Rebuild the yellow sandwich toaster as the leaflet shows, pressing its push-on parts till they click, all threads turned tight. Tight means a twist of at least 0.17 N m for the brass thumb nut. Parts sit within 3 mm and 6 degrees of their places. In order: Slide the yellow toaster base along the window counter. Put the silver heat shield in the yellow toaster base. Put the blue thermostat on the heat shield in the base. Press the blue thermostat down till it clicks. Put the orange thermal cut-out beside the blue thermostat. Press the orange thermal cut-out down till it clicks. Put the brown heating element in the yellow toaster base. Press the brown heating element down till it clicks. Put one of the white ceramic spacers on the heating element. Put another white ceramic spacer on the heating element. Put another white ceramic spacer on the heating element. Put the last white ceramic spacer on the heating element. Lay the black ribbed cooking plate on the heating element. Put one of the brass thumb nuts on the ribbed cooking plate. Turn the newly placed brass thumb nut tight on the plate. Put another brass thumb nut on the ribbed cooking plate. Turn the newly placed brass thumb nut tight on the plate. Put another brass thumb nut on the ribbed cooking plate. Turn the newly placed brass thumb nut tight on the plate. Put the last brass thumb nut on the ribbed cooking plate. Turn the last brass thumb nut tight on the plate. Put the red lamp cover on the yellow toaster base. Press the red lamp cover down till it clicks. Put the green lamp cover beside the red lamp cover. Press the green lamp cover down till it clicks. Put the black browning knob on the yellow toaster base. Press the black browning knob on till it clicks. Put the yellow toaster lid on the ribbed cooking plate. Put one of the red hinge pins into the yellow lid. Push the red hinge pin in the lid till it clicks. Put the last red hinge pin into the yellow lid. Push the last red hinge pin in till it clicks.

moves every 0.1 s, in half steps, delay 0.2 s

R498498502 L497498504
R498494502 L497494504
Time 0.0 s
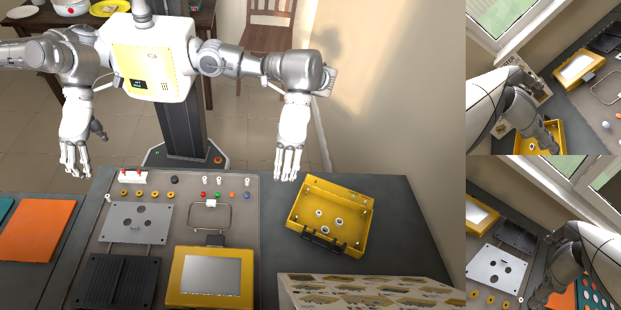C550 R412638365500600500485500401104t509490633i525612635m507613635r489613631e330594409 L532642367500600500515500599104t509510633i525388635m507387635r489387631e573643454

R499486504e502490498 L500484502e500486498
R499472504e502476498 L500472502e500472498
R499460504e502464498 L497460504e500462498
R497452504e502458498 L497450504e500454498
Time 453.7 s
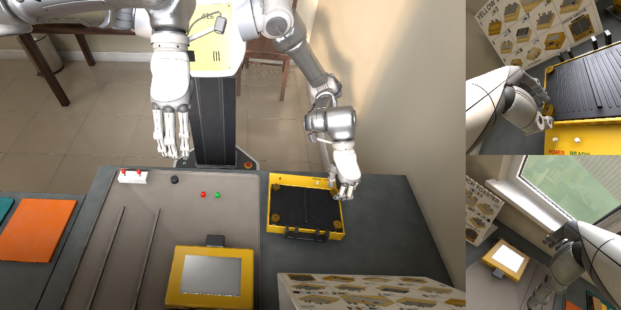C550 R477598350500600500497500400104t509490633i525612635m507613635r489613631e391553383 L582690374499600499452500587027t515471635i525428635m507428635r490457571e582677474

L496508501i500504500m500505500
Lt500499500i500505500m500506500
Li500505500m500501500
Lt501495499i500501500m500502499
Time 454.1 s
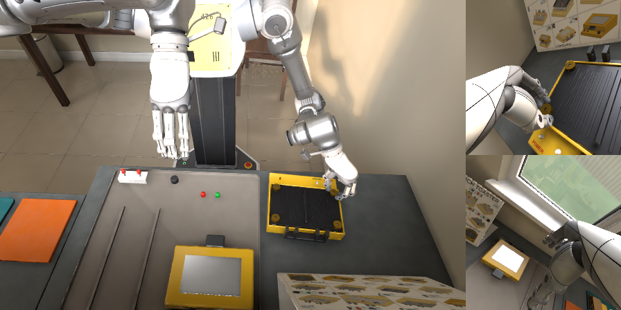C550 R477599350500600500497500400104t509490633i525612635m507613635r489613631e391553383 L582692374500600499425500566020t515468635i525432635m507432636r490457571e575682469

L498500502500512498500t501491498i500501499m500502498r500500498
L498500502500552498500t501491498r500500497
L500498502500590500500i499502499m500503499r500500497
L502498502500608502500t501492498r500500497
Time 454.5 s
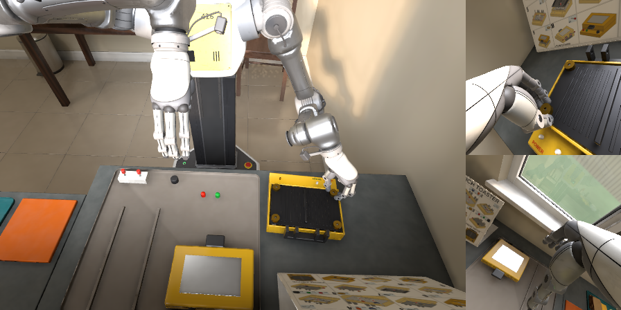C550 R477598350500600500497500400104t509490633i525612635m507613635r489613631e391553383 L582692373500600500427501568019t515468635i526433636m507433635r490457571e576681469

L502498502500610502500t501492498i499503499r500500497
L500498502498610502500
L500498502498610502500t501493498r500499498
L500498502500610502500e595374474
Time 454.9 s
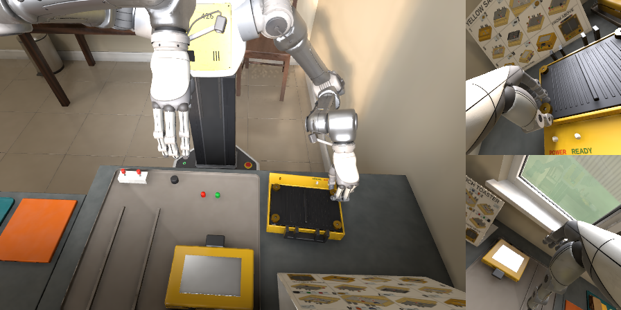C550 R477598350500600500497500400104t509490633i525612635m507613635r489613631e391553383 L582693374501600501501499600018t516466634i525432635m507433635r490456566e602660482

L500498502499608504500
L500498502499608504500e546422424
L498498502500610502500
L498498502500610502500
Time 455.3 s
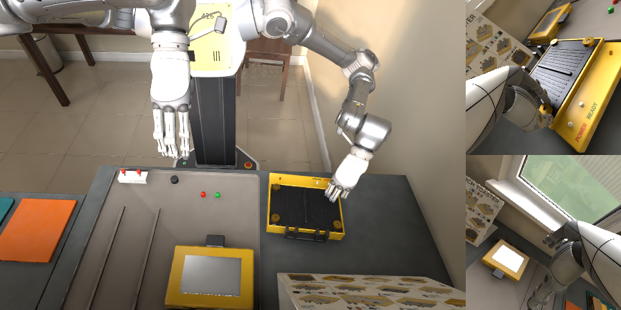C550 R477598350500600500497500400104t509490633i525612635m507613635r489613631e391553383 L582693374501600500573499569018t516466634i525432635m507433635r490456564e618637472

L498496502502610502500
L498498502502610502500
L498496502502598502500t500496499i500502499
L496494501502558500500t500499500i500501500m500501500
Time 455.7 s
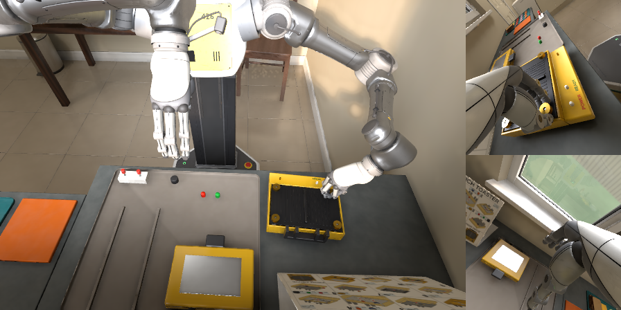C550 R477598350500600500497500400104t509490633i525612635m507613635r489613631e391553383 L582693373500600499600500505018t516467634i525432635m507433635r490455564e618633457

L498490502502506500500t500501500i500499500m500499500
L497484504500450500500
L499482504500408500500t500501500i500499500m500498500e518496580
L499488504500392500500i500499500e516502597
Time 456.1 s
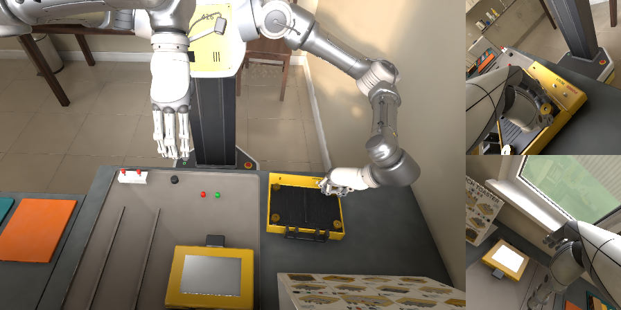C550 R477599349500600500497500400104t509490633i525612635m507613635r489613631e391553383 L582692373499600500593501464019t516468634i525432635m507433636r490455564e616633446

L499496504498390500500t500502500i500497500m500497500r500500501e509504599
L498498502498390500500m500497500r500501504
L498498502498390500500t500502500r500501505e487528587
L496498501498390500500r500501505e466564576
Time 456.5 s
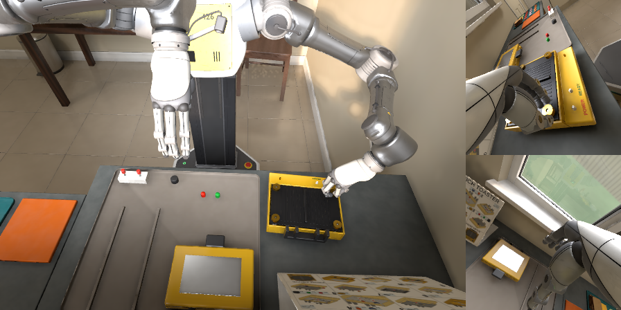C550 R477598350500600500497500400104t509490633i525612635m507613635r489613631e390553383 L582690374500600501589499545024t515469634i525429635m507430636r490456565e620632470

L496496501496392499500e443598558
L496496501496392499500
L498498502496390497500
L498498500498390498500
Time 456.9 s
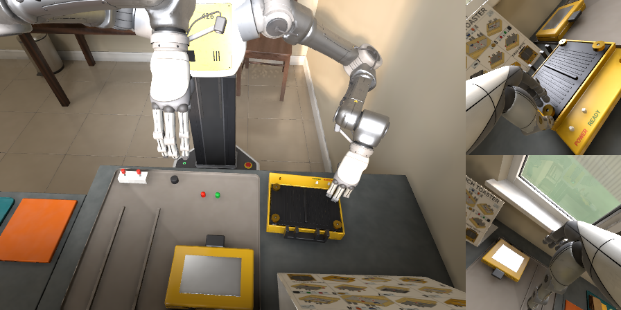C550 R477598350500600500497500400104t509490633i525612635m507613635r489613631e391553383 L582690374500600501539499592026t515470634i525428635m507428636r490457570e614644481

L496498499498388498500
L496502501500390498500
L496506501500404498500t500497500i500502500m500503500r500500501
L496510501501444496500t501495500i500504500m500506500
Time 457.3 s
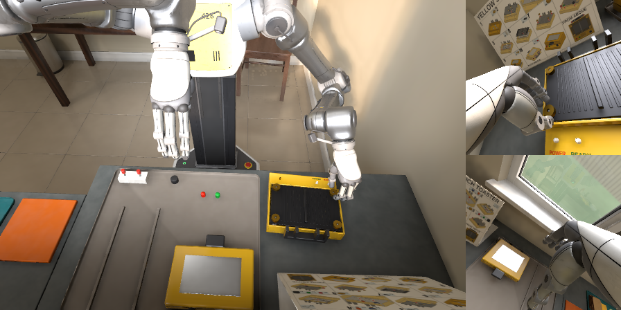C550 R477598350500600500497500400104t509490633i525612635m507613635r489613631e391553383 L582690374499600500461500592026t515470634i525428635m507428636r490457571e594668478

L496508501
L500504502t500501500i500504500m500506499
L500500502500500500500t500501500i500504500m500501499
Lt500496499i500500499m500502499
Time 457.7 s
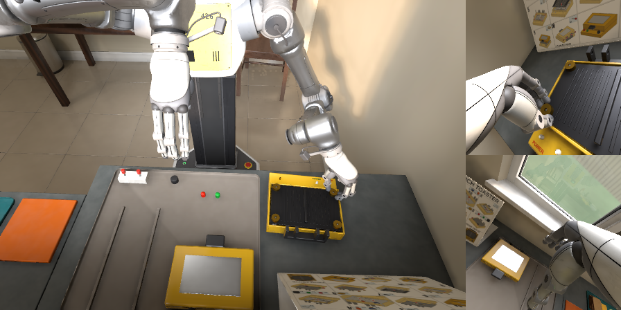C550 R477599350500600500497500400104t509490633i525612635m507613635r489613631e391553383 L582692374501600500425501566020t516468634i525431635m507432636r490457572e582677470

Lt501491498i500500499r500500497
Lt501493499
Lr500500497
Li500502500r500500497e491508493
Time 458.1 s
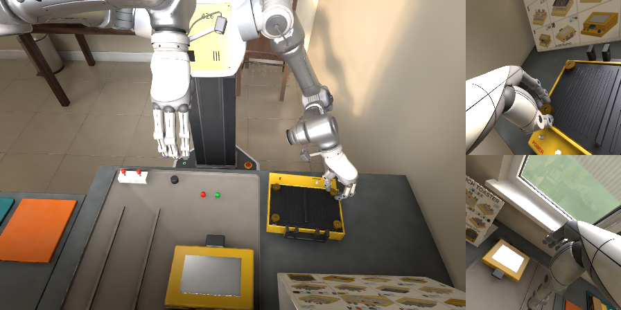C550 R477598350500600500497500400104t509490633i525612635m507613635r489613631e391553383 L582692374500600500425500566019t516468634i526432635m507434635r490457571e582677469

Le469520491
Lm500503499r500499498e447530488
Lt501494498r500499498e437530486
Le451522487
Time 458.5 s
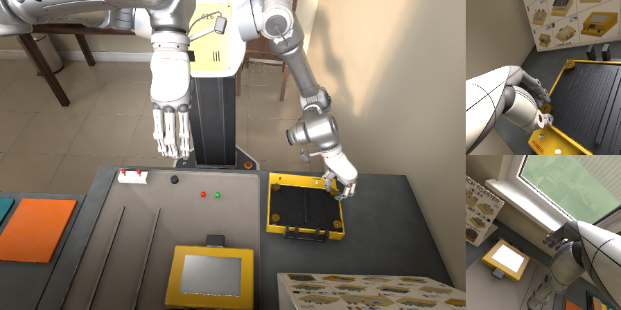C550 R477598350500600500497500400104t509490633i525612635m507613635r489613631e391553383 L582692374500600500425500566018t516467635i526432635m507434635r490457567e579679469

Lr500499498
hold
hold
L498498502500544500500
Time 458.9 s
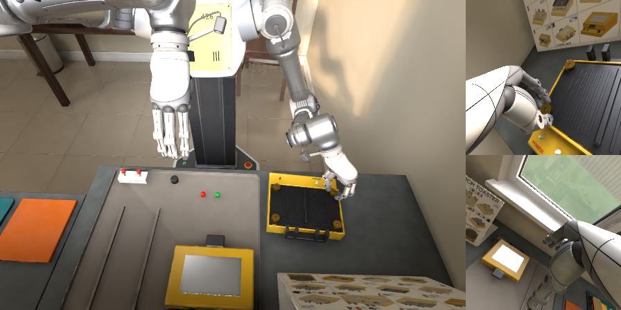C550 R477598350500600500497500400104t509490633i525612635m507613635r489613631e391553383 L582692374500600500425500566018t516467634i526432635m507434635r490456565e569684468

L498498502500588500500
L500498502500606500500
L500498502500610502500
L498498502498610502500
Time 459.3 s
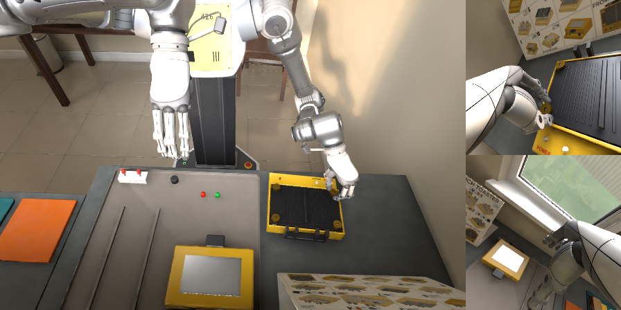C550 R477598350500600500497500400104t509490633i525612635m507613635r489613631e391553383 L582693374501600501457500590018t516467634i526433635m507434635r490455564e584676478

L498498502498610502500
L500498502500608502500e600390483
L500498502499608504500e580400455
L498498502499608504500e557420432
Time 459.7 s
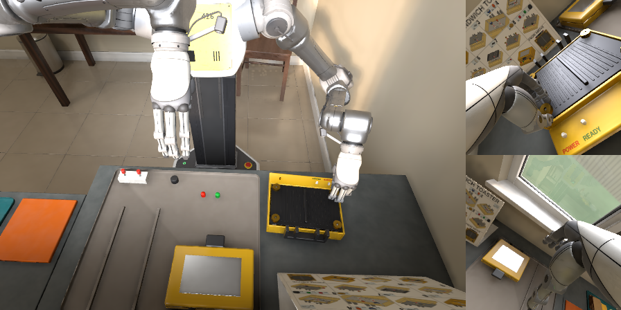C550 R477598350500600500497500400104t509490633i525612635m507613635r489613631e391553383 L582693373502600500527499596018t516467634i526433635m507434635r490455564e602660482

L498498502500610502500
L498498502502610502500e517462399
L498496502502610502500
L498496502502610502500
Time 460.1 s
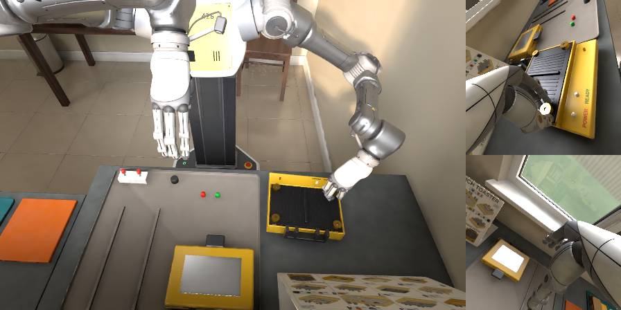C550 R477598350500600500497500400104t509490633i525612635m507613635r489613631e391553383 L582693373501600499588500547018t516467634i526433635m507434635r490455564e615642469

L498496502502604500500t501496499m500502499
L497494504502566500500t500499500i500501500m500501500
L499490504502518500500t500501500i500499500m500499500
L499486504500460498500
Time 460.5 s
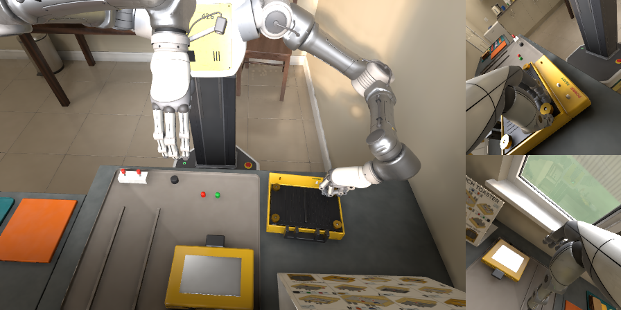C550 R477599349500600500497500400104t509490633i525612635m507613635r489613631e391553383 L581693373499600499594501465018t516467634i526432635m507434635r490455564e614638446

L499482504500414498500t500501500i500499500
L499488504500394500500t500501500i500499500m500499500e512512595
L500494502500390500500t500503500i500497500m500495500r500501502e503520600
L500498502500390500500t500502500r500501505
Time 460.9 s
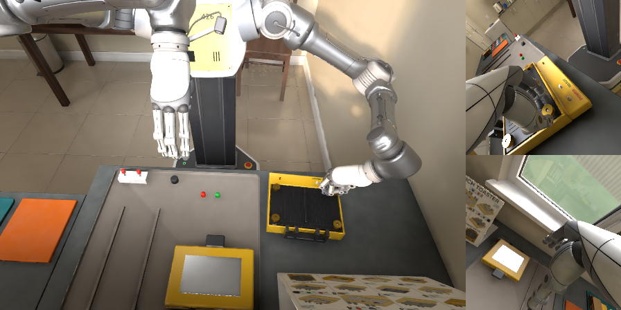C550 R477598350500600500497500400104t509490633i525612635m507613635r489613631e391553383 L582691373500600500600500491020t516468634i526431635m507433635r490455564e616637454

L498498502498390500500r500501506e480536592
L497498504496390499500
L497498504496390499500r500500503e440586560
L498498502498390500500t500501500
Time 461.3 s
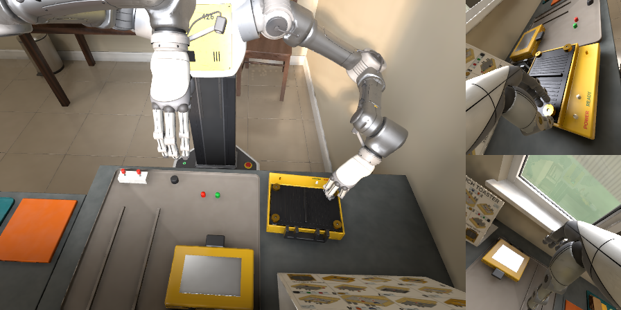C550 R477598350500600500497500400104t509490633i525612635m507613635r489613631e390553383 L582690373500600501575499566026t515470634i526428635m507428635r490456568e615642474

L498498502498390500500e404614504
L496498499498390498500
L496500501498390498500
L496502501501390496500
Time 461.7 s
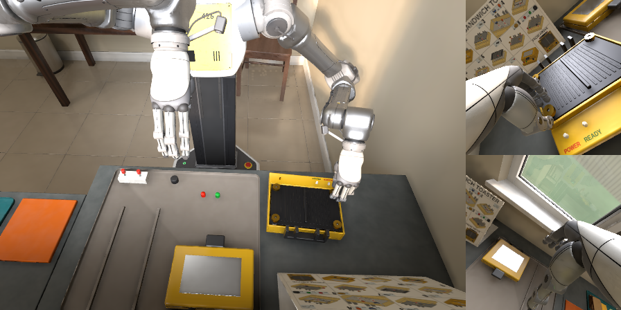C550 R477598350500600500497500400104t509490633i525612635m507613635r489613631e391553383 L582690374499600500504500600027t515471634i526428635m507428635r490456571e600662482

L496506501501396496500t500499500i499501500m500502500
L496508501500434498500t501496500i499505500m500505500
L496508501m500505500
Lt501496500i500505500m500506500
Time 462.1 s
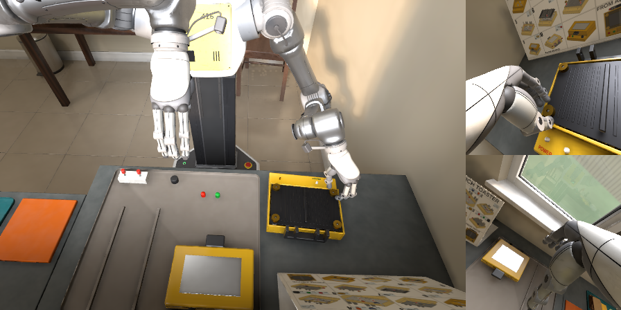C550 R477598350500600500497500400104t509490633i525612635m507613635r489613631e391553383 L582691374500600499432500573027t515471634i526428635m507428635r490456571e578680471

L500500502t500502500i500505500m500506500
Li501500500m500503500
L498500502500506498500t500496499i500501499m499501499r500500499
L498500502500544500500t501493499i499502499m499502498r500500497
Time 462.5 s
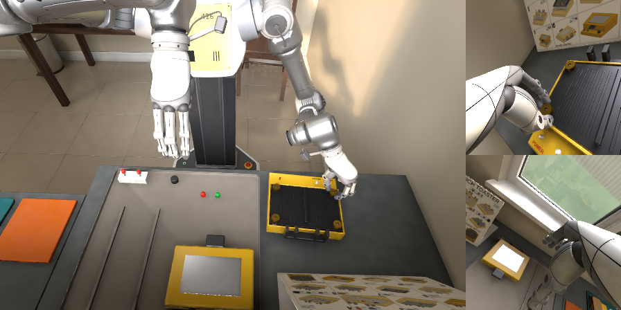C550 R477598350500600500497500400104t509490633i525612635m507613635r489613631e391553383 L582692374500600499425500566019t515470634i526434636m507435636r490456571e575681469

L498498502500584500500
L499498504500604500500t500496499r500500497
L499498504500610502500t500496499r500500497
L500498502500610502500t500496499r500500497
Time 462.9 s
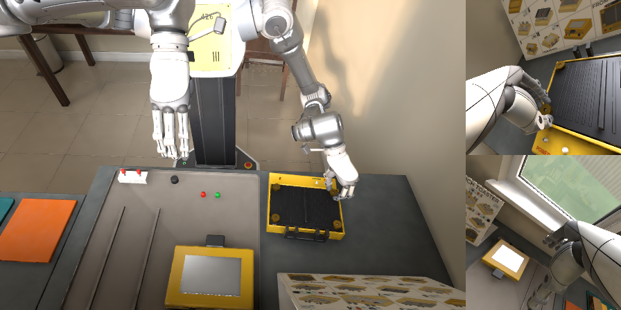C550 R477598350500600500497500400104t509490633i525612635m507613635r489613631e391553383 L582693373501600500449500586018t515468634i525433635m506435635r490456569e583676475

L498498502500610502500t500496499i500503499r500499497
L497498504499608504500t499496499
L499498504499610504500t499496499e576386451
L500498502500608502500t499496499
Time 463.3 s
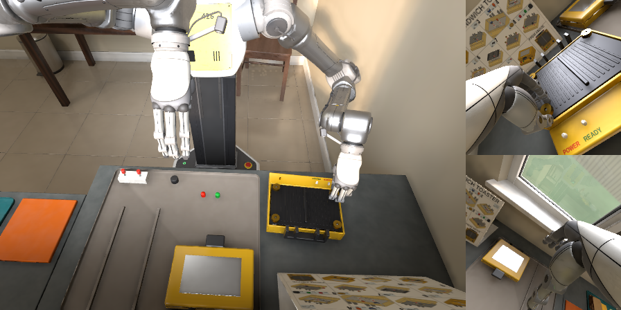C550 R477598350500600500497500400104t509490633i525612635m507613635r489613631e391553383 L582693373502600500527499596018t516468634i525433635m506435635r490456565e607654482

L500498502500608502500t499496499e526450411
L500498502500610502500t499496500
L497498504502610502500t499496499
L497498504502610500500t499497499
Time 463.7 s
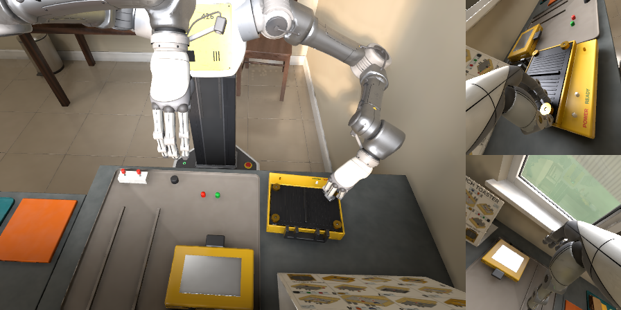C550 R477598350500600500497500400104t509490633i525612635m507613635r489613631e391553383 L582693373501600499588499548018t516467634i526432635m506435635r490455564e619635469

L498496502502604500500t499498499m500501500
L498494502502566500500t500499500i500501500
L500490502502518500500t500500501i500499500m500499500
L499484504500460500500t500501500
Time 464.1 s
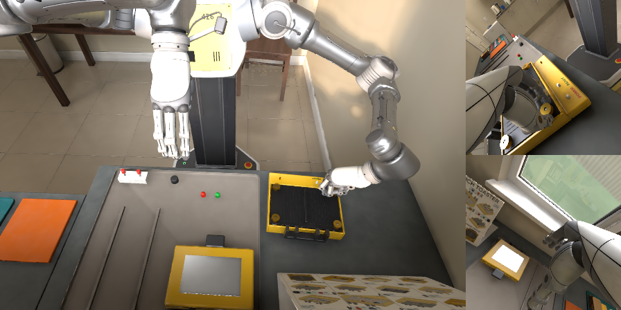C550 R477599350500600500497500400104t509490633i525612635m507613635r489613631e391553383 L582693373500600499596500471018t516467634i526432635m506435635r490455564e616634448

L499482504500414500500i500499500
L499488504500392500500t500501500i500499500m500499500
L500494502500390500500t499503500i500497500m500496500r500500501e509504599
L498498502498390500500m500495500r500501504
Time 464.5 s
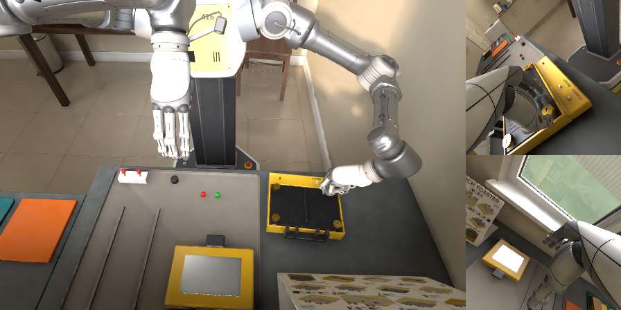C550 R477598350500600500497500400104t509490633i525612635m507613635r489613631e391553383 L582690373500600500600500491020t516468634i526431635m506434635r490455564e618632453

L498498502498388500500r500501505e492524592
L496498501498390500500m501498500r500501505e474554579
L496496501496392499500e450592563
L496496501496390499500
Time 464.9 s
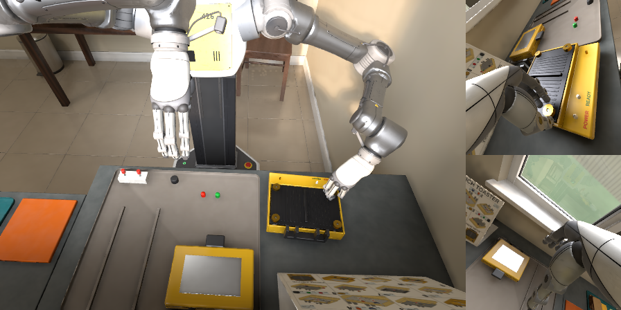C550 R477599350500600500497500400104t509490633i525612635m507613635r489613631e390553383 L582690374501600501568499574026t515471634i526428635m506429635r490456569e618637477

L498498502496388499500m500499500r500500501
L498496500496388497500e399624483
L496496499498390498500
L496502501500390498500
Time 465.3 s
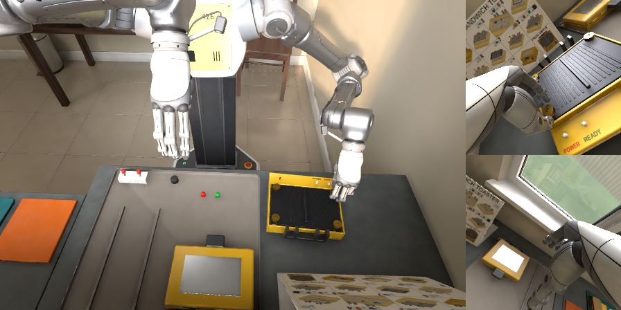C550 R477598350500600500497500400104t509490633i525612635m507613635r489613631e391553383 L582690374500600501504499600027t515471634i526428635m507428635r490456571e606655482

L496506501500398498500t500499500i500502500m500501500
L496508501500436498500t501496500i500505500m500505500
L496508501i500505500
L499504504500496498500t500499500i500506500m500505500
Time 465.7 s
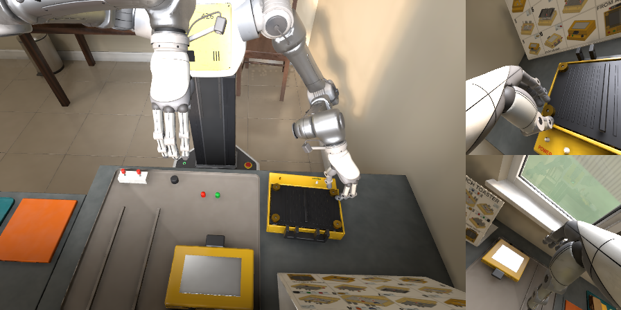C550 R477598350500600500497500400104t509490633i525612635m507613635r489613631e391553383 L582691374499600500432500573027t515471634i526428635m507428635r490456571e585676471

L500500502t500501500i500506500m500505500
Li500501500m500505500
Lt500501500m500505500
Lt500495499i499504499m500501499
